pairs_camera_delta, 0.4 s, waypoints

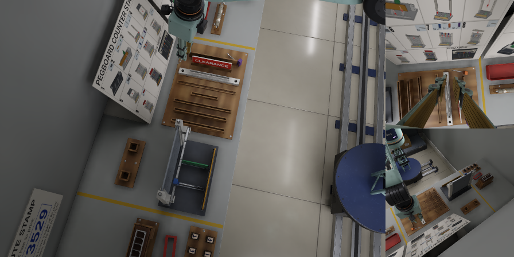R -31 -287 1114, -8 28 96, 43 -86 29, 23. Camera 1096, 0 -32 -95

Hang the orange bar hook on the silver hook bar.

position x=+2 y=-56 z=+77 rotation rx=+0.8 ry=-0.9 rz=+2.4
